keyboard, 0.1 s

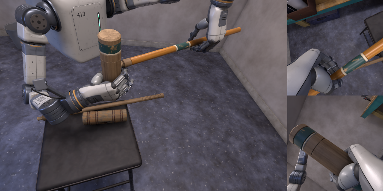R -39 280 370, 40 -27 87, 88 -17 -45, 3, tips 16 37 120, 20 62 123, 4 48 122, -13 55 121, -28 85 110. L 208 246 500, -29 82 50, -43 -57 69, 16, tips 15 -30 124, 21 -61 125, 4 -61 125, -13 -61 121, -27 -58 110. Camera 1245, 9 73 68, 99 -12 0

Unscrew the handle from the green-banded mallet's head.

R> x3 L> x15
